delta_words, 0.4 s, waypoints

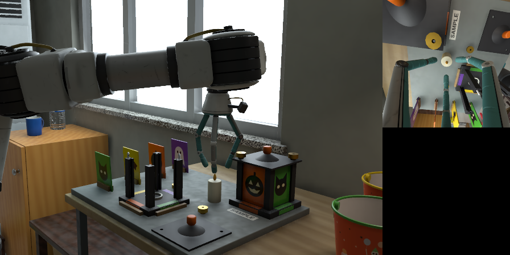R 71 303 1072, 0 100 0, -94 0 -34, 56, tips 0 -34 199, 30 17 199, -30 17 199. Base. Camera 1224, 0 18 98, 100 -1 0

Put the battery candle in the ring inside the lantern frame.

R left 1 down 7 tipaway 0 open 1t500499501i500501501m500501501 B500501500
